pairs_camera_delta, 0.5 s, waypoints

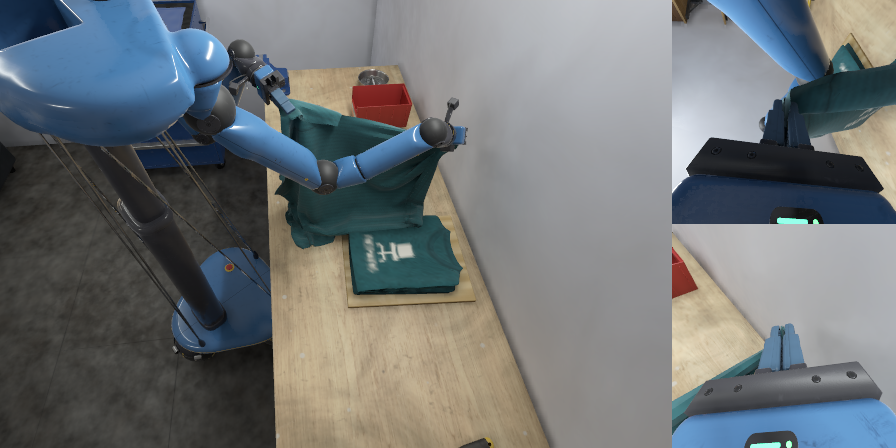R 384 -271 1183, 57 -12 81, 82 14 -55, 6. L -128 -309 1026, 62 76 -16, -7 27 96, 8. Base. Camera 1991, 3 -58 -81

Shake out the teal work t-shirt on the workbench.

R: position x=-2 y=-5 z=+17 rotation rx=-0.2 ry=+0.4 rz=+0.4 grip=-1 | L: position x=-3 y=-5 z=+18 rotation rx=-0.3 ry=+0.4 rz=+0.0 grip=-1 | base forward=+0 left=+0 turn_left=+0.0
